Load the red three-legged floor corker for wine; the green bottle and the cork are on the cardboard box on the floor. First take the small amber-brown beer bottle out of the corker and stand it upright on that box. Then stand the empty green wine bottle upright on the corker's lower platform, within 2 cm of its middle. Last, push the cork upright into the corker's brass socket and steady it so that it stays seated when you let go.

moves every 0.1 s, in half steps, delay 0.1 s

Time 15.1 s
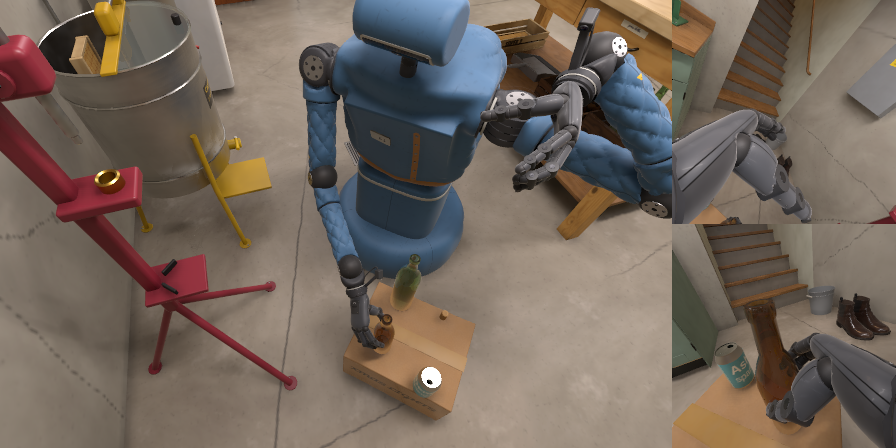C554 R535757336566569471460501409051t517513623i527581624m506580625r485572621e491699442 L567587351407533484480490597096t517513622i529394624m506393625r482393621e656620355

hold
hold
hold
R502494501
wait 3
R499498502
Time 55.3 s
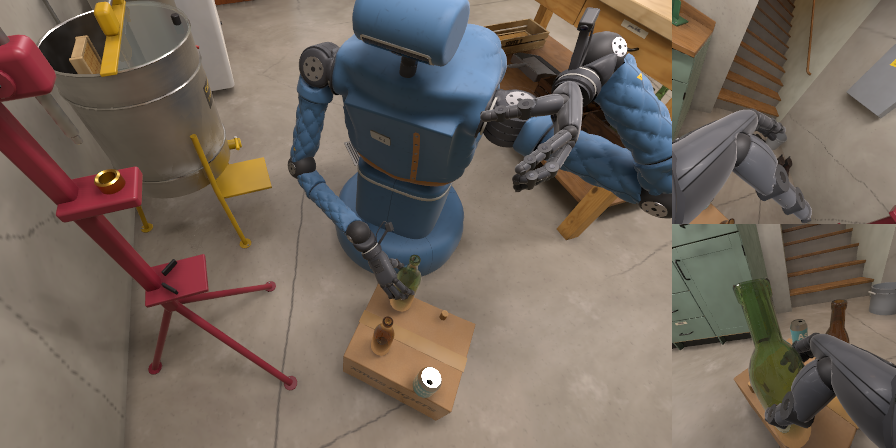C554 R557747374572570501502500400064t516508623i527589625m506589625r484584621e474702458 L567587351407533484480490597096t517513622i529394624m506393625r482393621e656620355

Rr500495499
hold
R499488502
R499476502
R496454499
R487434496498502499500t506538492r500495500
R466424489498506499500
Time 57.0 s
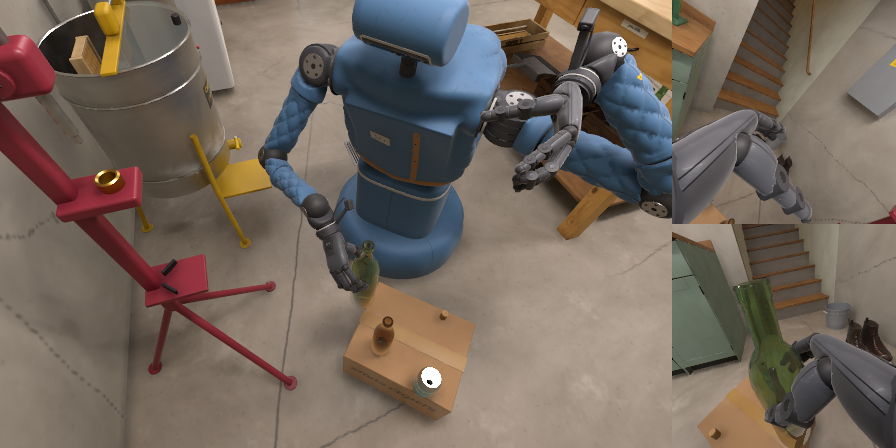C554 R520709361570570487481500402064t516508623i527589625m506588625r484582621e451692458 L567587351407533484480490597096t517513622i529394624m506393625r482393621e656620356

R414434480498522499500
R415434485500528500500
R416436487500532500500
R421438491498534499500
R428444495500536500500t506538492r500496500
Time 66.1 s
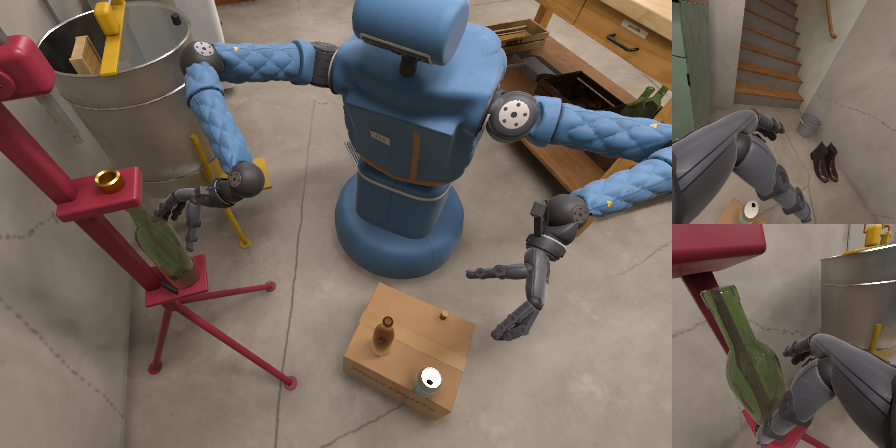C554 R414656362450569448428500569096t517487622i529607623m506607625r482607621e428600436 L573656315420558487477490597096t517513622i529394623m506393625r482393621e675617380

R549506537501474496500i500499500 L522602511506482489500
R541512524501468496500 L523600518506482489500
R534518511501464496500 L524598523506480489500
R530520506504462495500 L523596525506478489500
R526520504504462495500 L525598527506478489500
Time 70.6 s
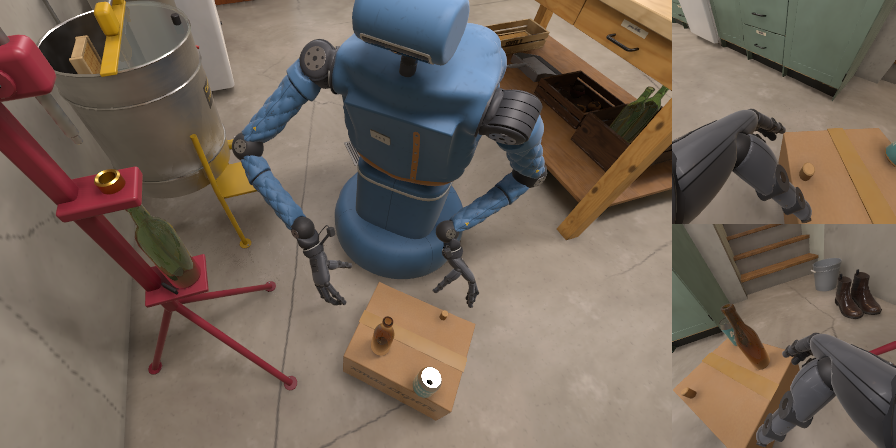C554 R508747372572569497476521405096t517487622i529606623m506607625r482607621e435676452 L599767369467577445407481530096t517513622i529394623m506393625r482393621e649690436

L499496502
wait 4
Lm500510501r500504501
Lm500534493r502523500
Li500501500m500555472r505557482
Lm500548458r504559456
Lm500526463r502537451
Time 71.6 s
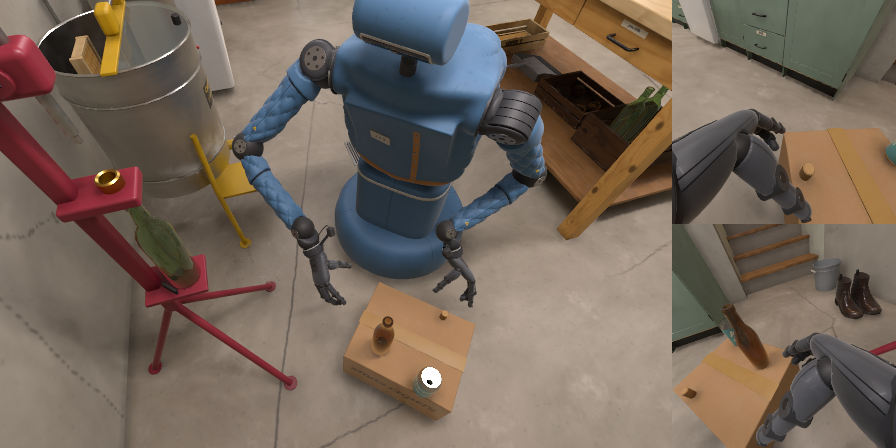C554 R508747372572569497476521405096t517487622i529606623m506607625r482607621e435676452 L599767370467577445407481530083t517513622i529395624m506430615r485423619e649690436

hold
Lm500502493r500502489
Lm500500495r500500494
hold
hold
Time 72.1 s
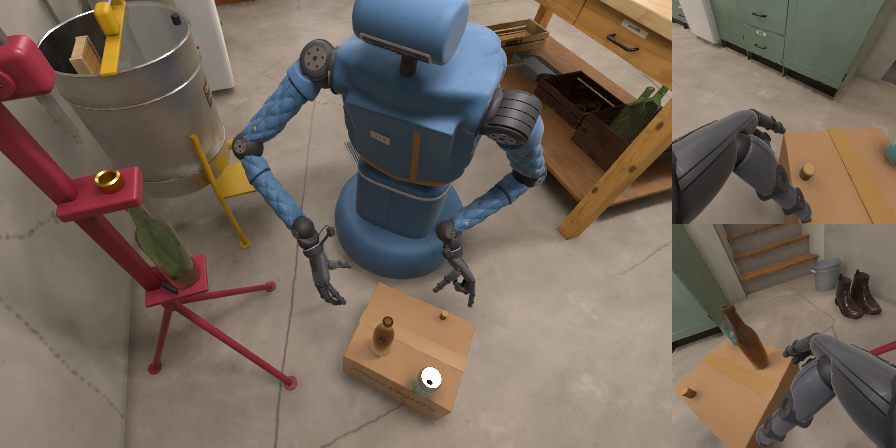C554 R508747372572569497476521405096t517487622i529606623m506607625r482607621e435676452 L599767370467577445407481530071t517513622i529395624m506456578r487461570e649690436

hold
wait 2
L497504495t500495502i499510502e491506503
L493512489t500489502i498516502e479512506
L487524481i499515501e467520506
L483534473t500489500i499511499e454526506
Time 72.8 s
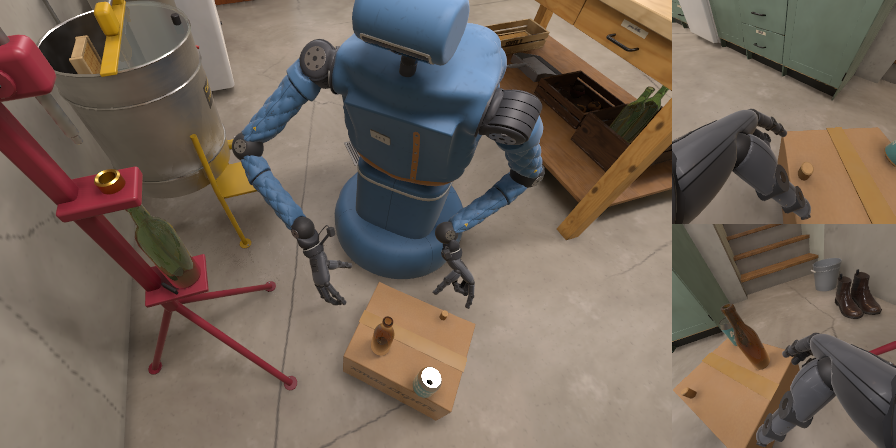C554 R508747372572569497476521405096t517487622i529606623m506607625r482607621e435676452 L598768368467577445407481530061t517508623i528405625m506456575r487460567e647691437

L483538469t500490500i499510500e446528503
L482536471t500490500i499512500e448526500
L486528479t500489500i500505500e458520499
L491518489t500490500i500505500e470514501
L496506494t500491500i500504500
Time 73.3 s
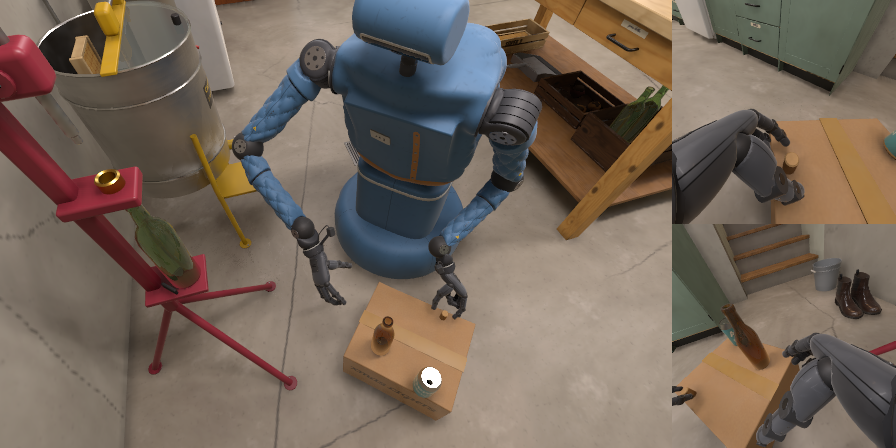C554 R508747372572569497476521405096t517487622i529606623m506607625r482607621e436676452 L593778361467577445407481530035t517491624i526422625m506456575r487460567e635697438

Lt500501500i500505500
Lt501489499i499516497m500500497r500500498
Lt500498500i500500499m500501500r500499500
Lt500495499i500502499
Lt499502500i501492501m500500501r500500501
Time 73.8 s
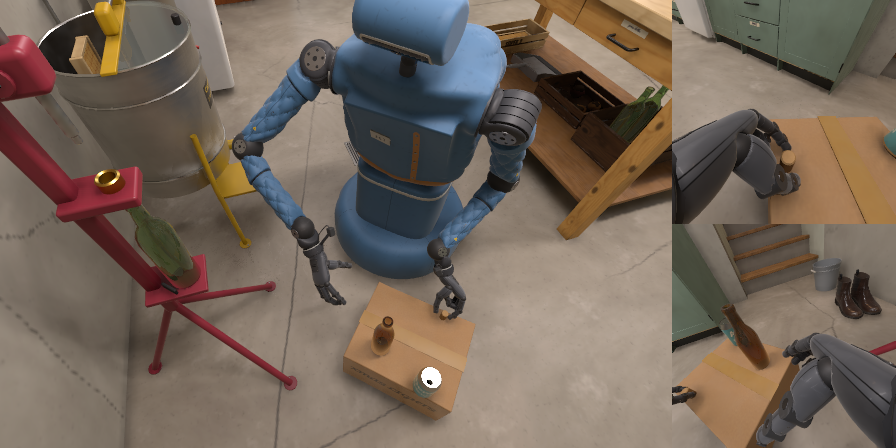C554 R508747372572569497476521405096t517487622i529606623m506607625r482607621e435676452 L593779360467577445407481530019t517481624i525434624m506456574r487460566e633698438

hold
hold
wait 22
Lt500498500
Lt500494500i500504500
hold
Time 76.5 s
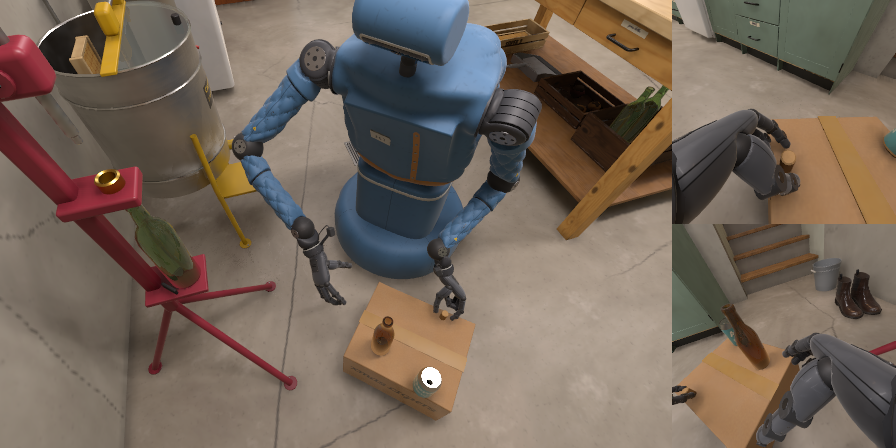C554 R508747372572569497476521405096t517487622i529606623m506607625r482607621e435676452 L593779360467577445407481530023t517481624i526426624m506456575r487460567e633698438

Lt500495500
Lt500496500i500503500
Lt500496500i500503500
Lt500496500i500503500
Lt500496500i500503500
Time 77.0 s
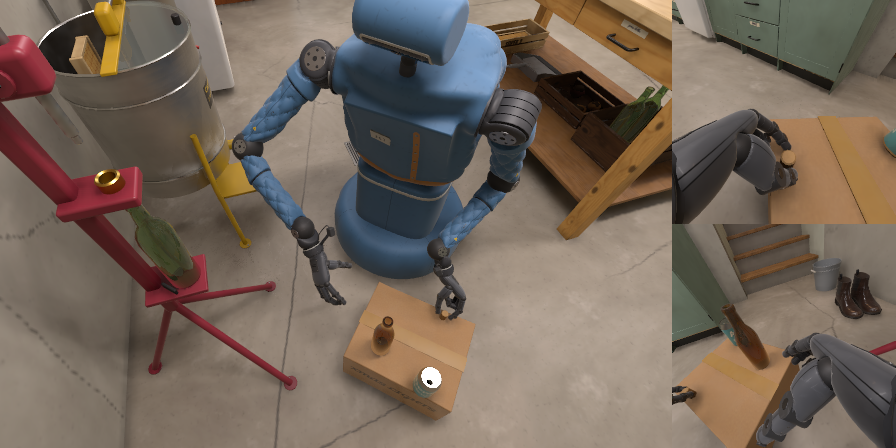C554 R508747372572569497476521405096t517487622i529606623m506607625r482607621e435676452 L593779360467577445407481530013t517474624i525431624m506456575r487460567e633698438

Lt500496500i500503500
Lt500496500i500503500
Lt500499500i500499500
Lt501495499i500504499m500500499r500500499
Lt501490497i499509497m500500497r500500497
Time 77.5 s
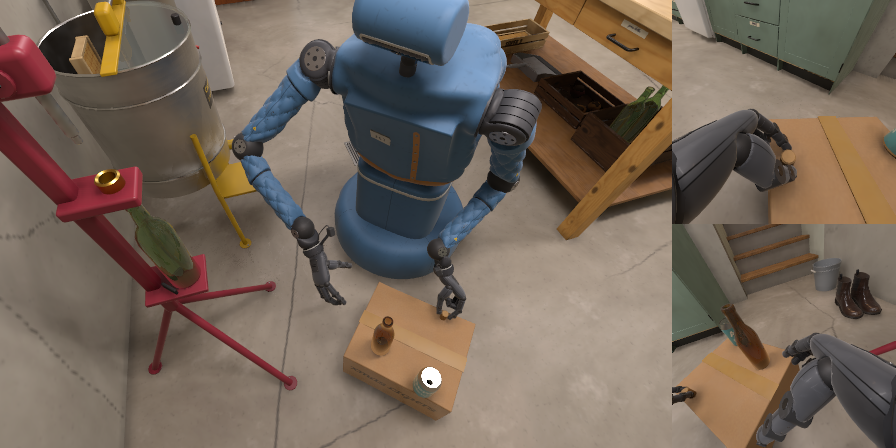C554 R508747372572569497476521405096t517487622i529606623m506607625r482607621e435676452 L593779360467577445407481530008t517470624i525433625m506456575r487460567e633698438

Lt501488496i499512496
Lm500500497r500500497
Lt502489497i499512497m500500497r500500497
Lm500500497r500500497
L502490501m500500497r500500497
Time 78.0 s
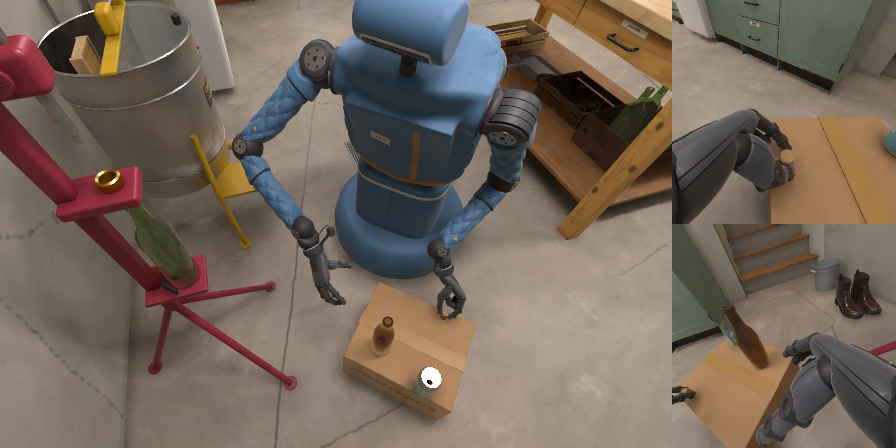C554 R508747372572569497476521405096t517487622i529606623m506607625r482607621e435676452 L593779360467577445407481530005t516468623i525435624m506456570r487460562e633698438

L500480500m500500497r500500497
L492466504500502500500
L481456506500506500500t503489497m500500497r500499498
L459462510500512500500
L436478517500516500500e484506499
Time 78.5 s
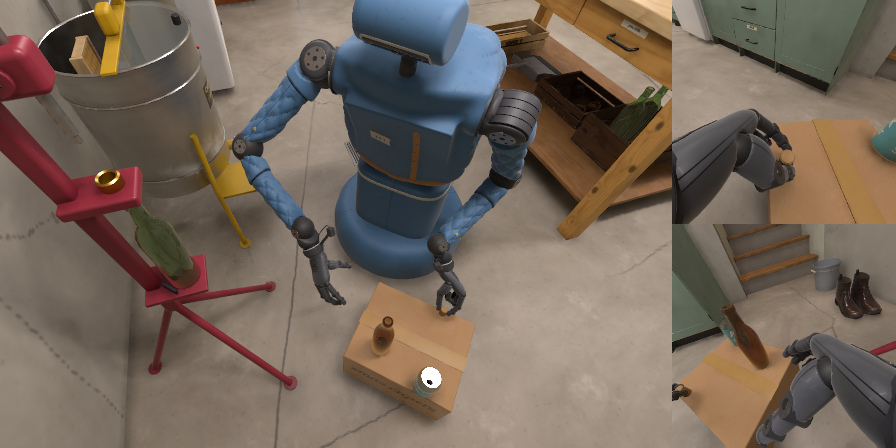C554 R508747372572569497476521405096t517487622i529606623m506607625r482607621e435676452 L591773361466577446407481532005t516468623i525436624m506456566r487459559e635697440

L417490521499520502500m500499498r500499498e473512493
L408494522499524502500e466516493
L404496523500526500500e463516492
L404496523500526500500e461516489
L413498522497524501500e463514490
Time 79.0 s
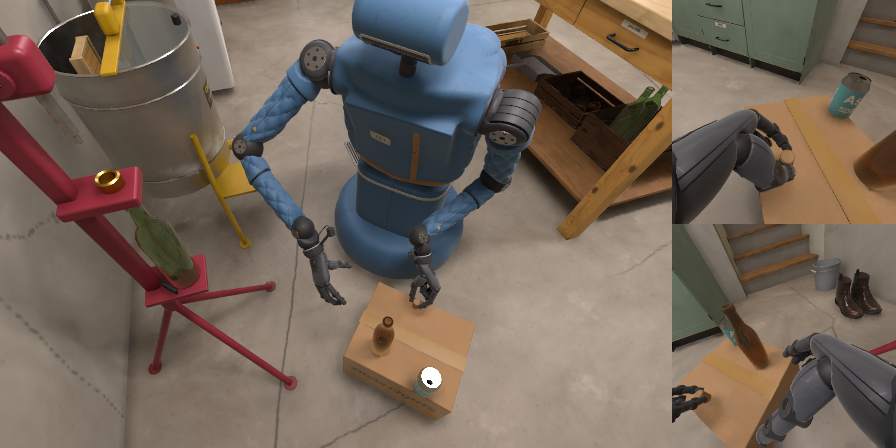C554 R508747372572569497476521405096t517487622i529606623m506607625r482607621e435676452 L568770366456577454415481549006t516468623i525436624m506455563r487458556e628699440

L424504519499520502500e464512488
L449516515500514500500
L472530508500508500500
L491534503
L497528501
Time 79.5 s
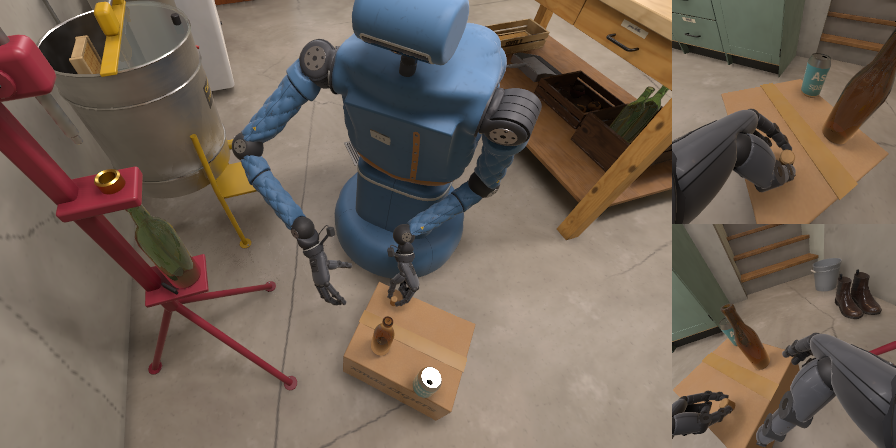C554 R508747372572569497476521405096t517487622i529606623m506607625r482607621e435676452 L551775371449577461424482563006t516468623i525436624m506455563r487458556e619702437

L501520503
L502512501
L500506500
hold
hold
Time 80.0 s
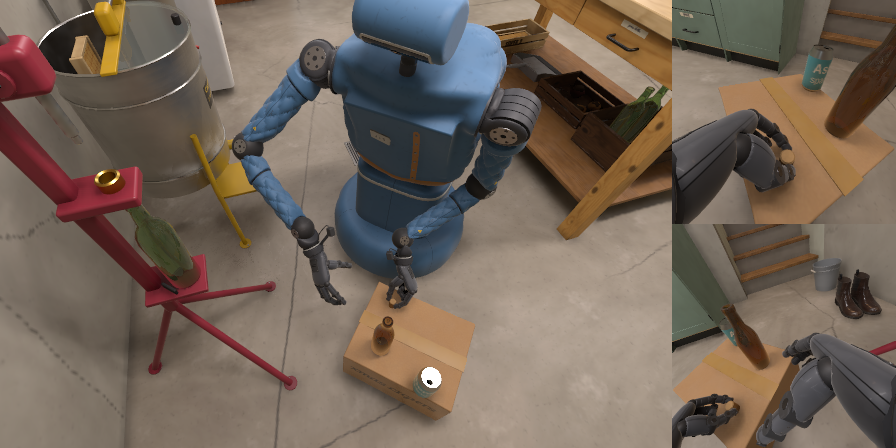C554 R508747372572569497476521405096t517487622i529606623m506607625r482607621e435676452 L551779371449576461424481563006t516468623i525436624m506455563r487458556e617703436

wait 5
Lt504489497r500499500
hold
hold
hold
hold
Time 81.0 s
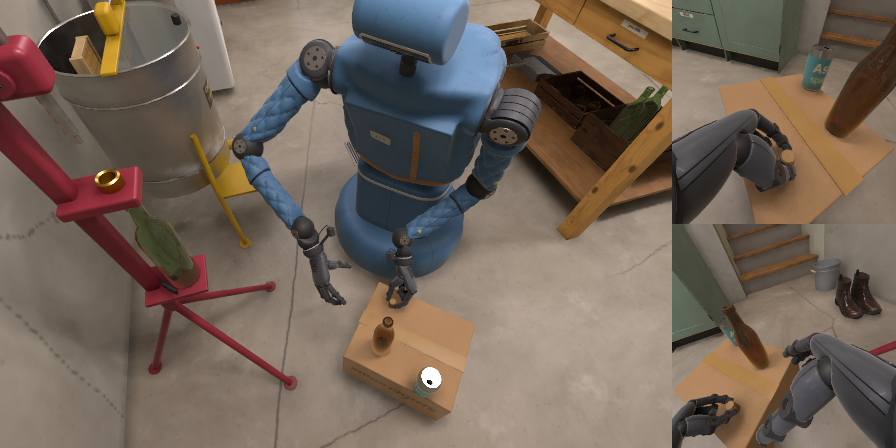C554 R508747372572569497476521405096t517487622i529606623m506607625r482607621e435676452 L551779371449576461424481563006t517468623i525436624m506455563r486457556e617703436

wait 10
Lt501489497
hold
hold
hold
hold
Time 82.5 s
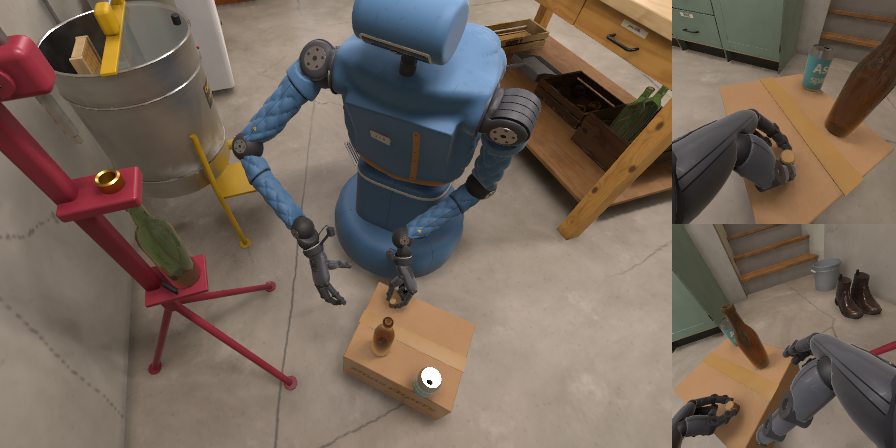C554 R508747372572569497476521405096t517487622i529606623m506607625r482607621e435676452 L551779371449577461424481563006t517468623i525436624m506455563r486457556e617703436

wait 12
Lt502491498i499509497
Lt501497499i500504499
Lt500501500i500499500
Lt500501500i500499500
Lt500501500i500498500
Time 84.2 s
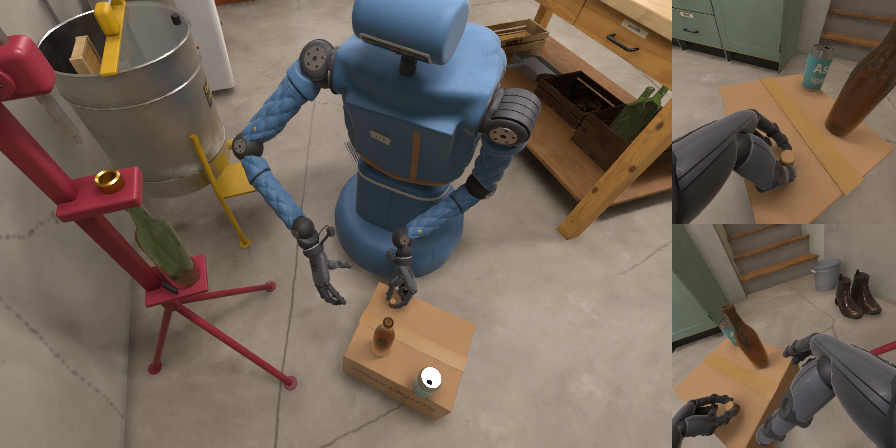C554 R508747372572569497476521405096t517487622i529606623m506607625r482607621e435676452 L551779371449577461424481563008t517469623i525435624m506455563r486457556e617703436

Lt500502500i500498500
Lt500506500i500495500m500500501r500500501
Lt500513500i501489500m500501505r500501505
Li501492500m500502507r500503506
Lm500501508r500502507
Lm500500506r500501505
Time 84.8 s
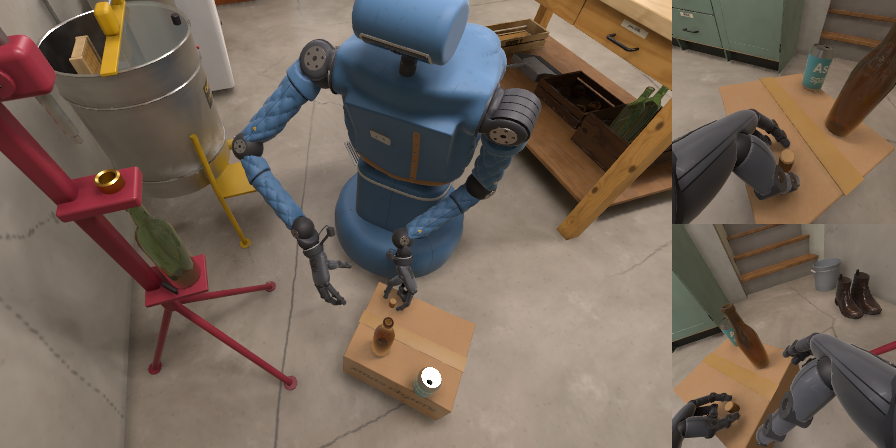C554 R508747372572569497476521405096t517487622i529606623m506607625r482607621e435676452 L551780371449577461424481563025t516482623i526424625m506457569r487459562e617703436

Lm500499504r500500504
hold
Lm500500501
Lm500500501
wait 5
L502496501t500503500i500497500
L507488504t501508500i501492500
L514476509
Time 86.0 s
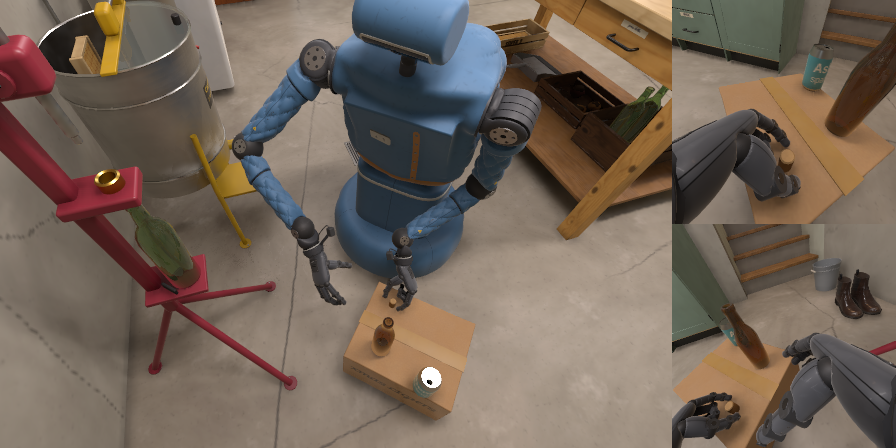C554 R508747372572569497476521405096t517487622i529606623m506607625r482607621e435676452 L551779371449577461424481563028t516484623i526423625m506456575r487460566e617703436

L525458514t500505500
R502498501 L534442519t500501500i500500501e550482521
R510504501 L549436512t500505500i501495500
R521510501 L559438499t500511500i501490500
R540524499e537538497 L575442478t500515500i501485500
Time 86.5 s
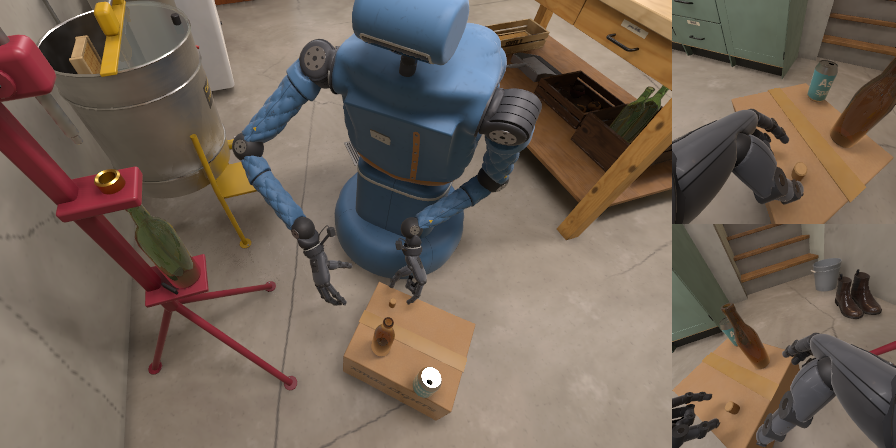C554 R509747372572569497476521405096t517487622i529606623m506607625r482607621e436676452 L559768374449577461424481562039t517492623i527415625m506456575r487460566e628699441

R559536499e555554499 L584448462t500516499i501484499
R574548499e575566504 L588452455t500512498
R579554497e589568506 L589452454
R577556498e592560507 L584454456t500502499
R566552498e586548507 L574458459i500499500
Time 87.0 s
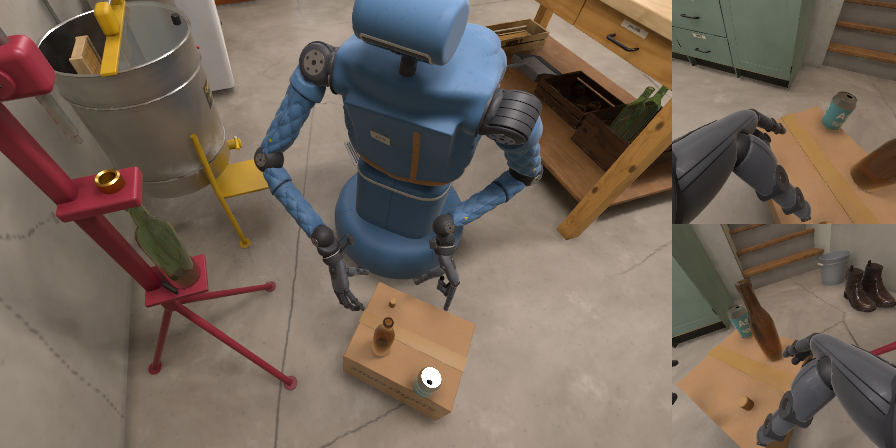C554 R525759371572569497476521405096t517487622i529606623m506607625r482607621e452690452 L581754365449577461424481563070t517512622i529395624m506456575r487460566e650689437

R546538500e565532502 L556468470
R529522501 L535480482
R513508500 L517488493
hold
hold
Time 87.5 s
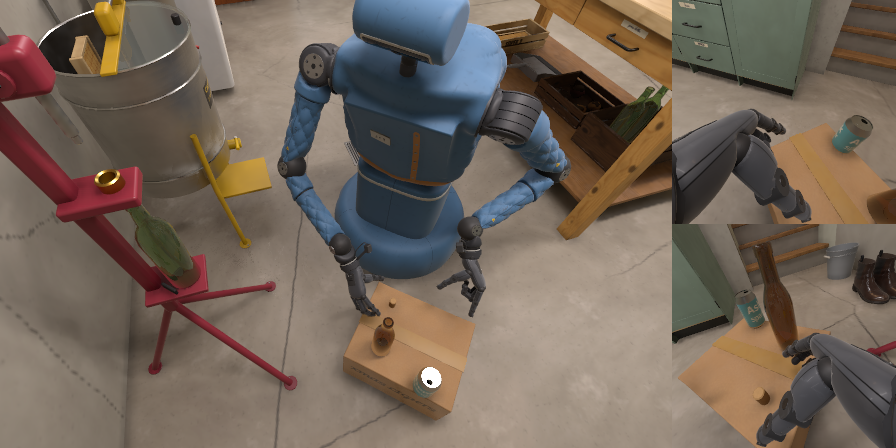C554 R536768371572569497476521405096t517487622i529606623m506607625r482607621e466698453 L594747358449577461424481563070t517513622i529396624m506456575r487460566e661681432

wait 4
R500498500
hold
R500496500
hold
hold
hold
Rm500496500
Rm500479497r501485501
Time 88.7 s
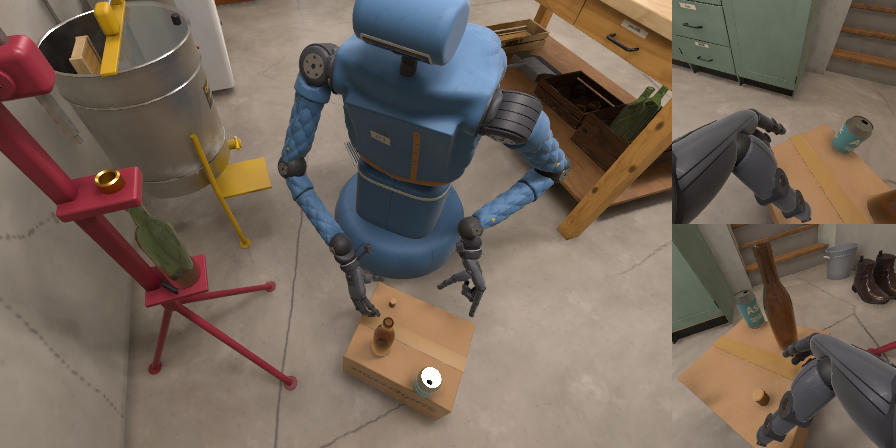C554 R536768370572569497476521405096t517487622i529606623m506607625r482607621e466698453 L594747358449577461424481563070t517513622i529396624m506456575r487460566e661681433

Rm500452482r504452490
Rm500446460r505440466
Rm500463456r503454450
Rr501481461
hold
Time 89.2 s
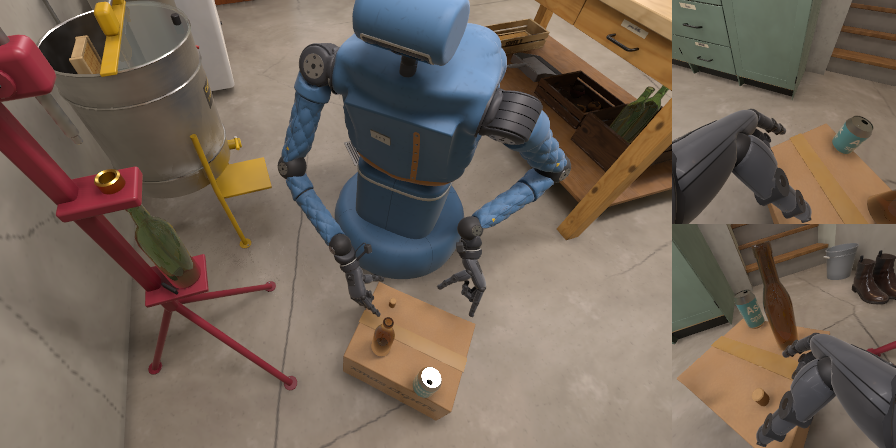C554 R536768370572569497476521405073t517487622i529606623m506547587r487543589e466698453 L594747358449577461424481563070t517513622i529396624m506456575r487460566e661681433

Rm500499496r500499493
Rm500500498r500501495
hold
hold
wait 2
R506502500t500509502i499493502
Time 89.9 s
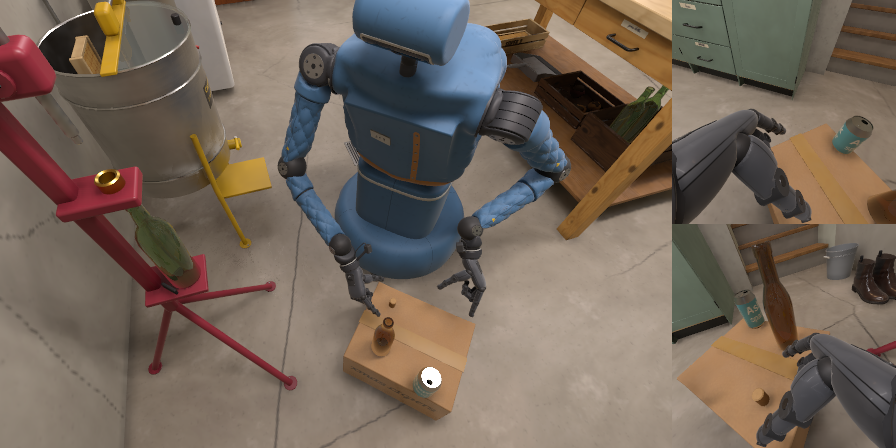C554 R536768370572569497476521405071t517487622i529606623m506544575r487540567e466698453 L594747358449577461424481563070t517513622i529396624m506456575r487460566e661681433

R515510501t500514502i499486502
R527522502t500517501i498484501e540514499
R535530501t500513500i499488500
R542534501t500511500i499489500
R540532500t500510500i499488500
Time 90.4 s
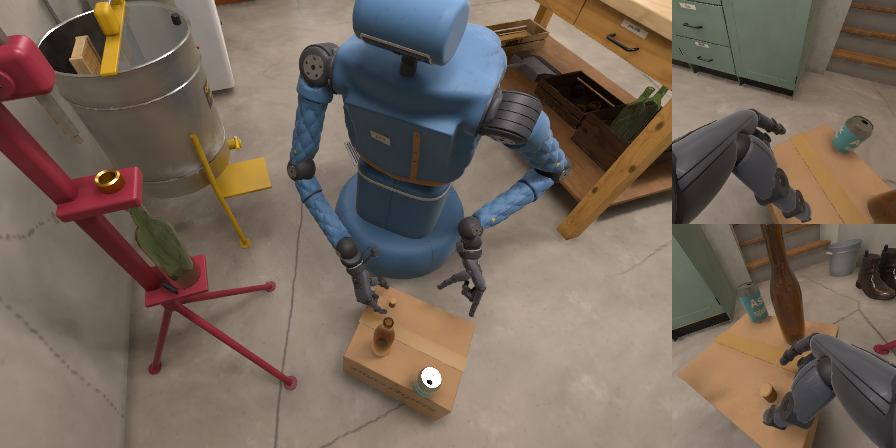C554 R542774370572569497476521405043t517506623i527588625m506544575r487540567e474700453 L594747358449577461424481563070t517513622i529396624m506456575r487460566e661681433

R530526504t500508500i499488500e547506492
R518514502t500504500i500495500e535504497
R508506501i500496500
Rt500501500
R499496502t500503500
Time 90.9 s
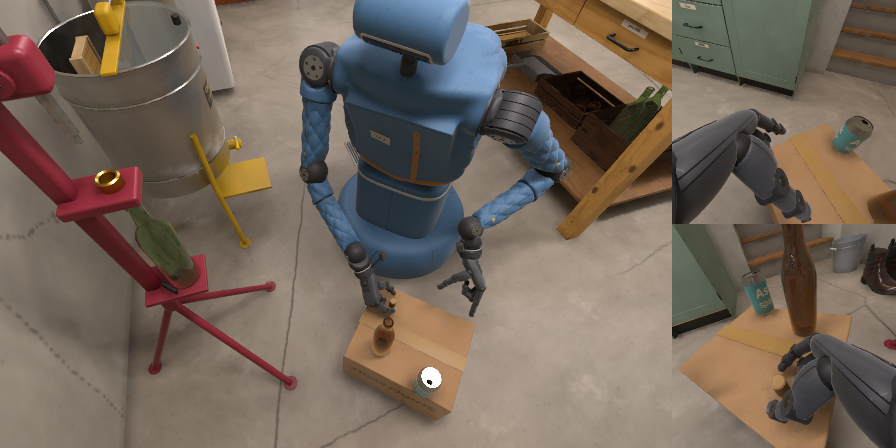C554 R548779370572569497476521405028t517515624i526575625m506544575r487540567e484701451 L594747358449577461424481563070t517513622i529396624m506456575r487460566e661681433

Rt500502500i500497500
Rt500508499i499492498m500500498r500500498
Rt500502500i500499500m500501500r500500499
Ri501503500m500500501r500500501
Rm500500501r500500501
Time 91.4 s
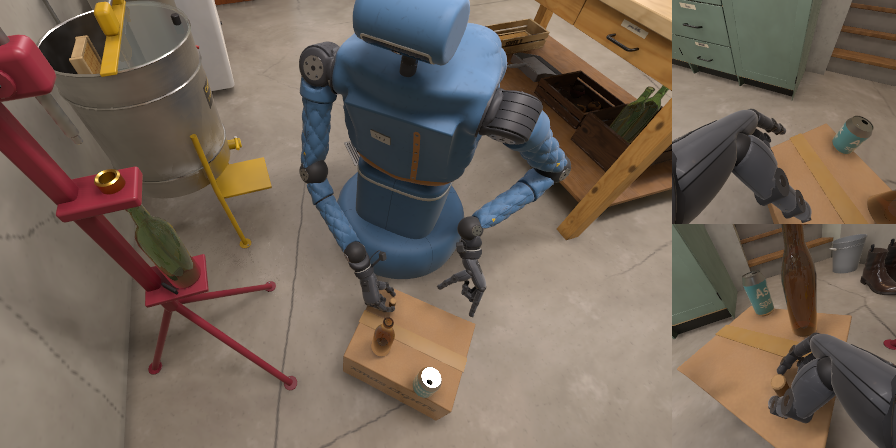C554 R548779370572569497476521405021t517520623i526570624m506544574r487540566e484702451 L594747358449577461424481563070t517513622i529396624m506456575r487460566e661681433

hold
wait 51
Rt500506500i500496500
hold
Rt500506500
Rt500505500i500496500
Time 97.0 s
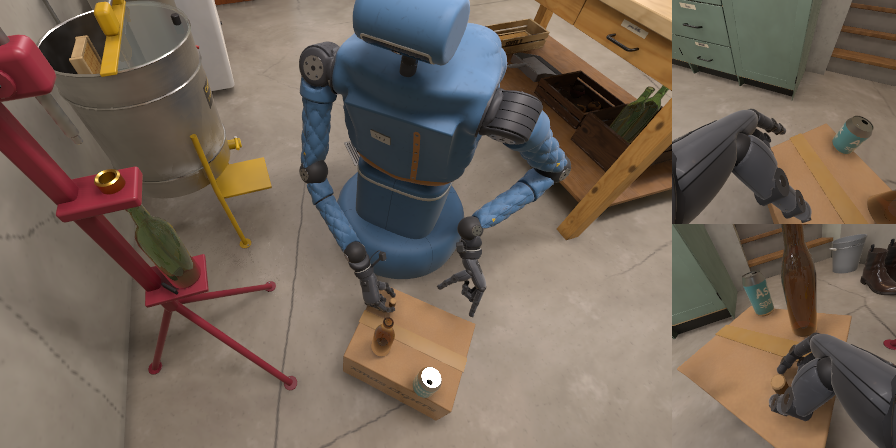C554 R548779370572569497476521405017t517524624i526570625m506544575r487540567e484702451 L594747358449577461424481563070t517513622i529396624m506456575r487460566e661681433

Rt500504500
Rt500504500i500496500
Rt500504500i500496500
Rt500504500
Rt499500500i500501500
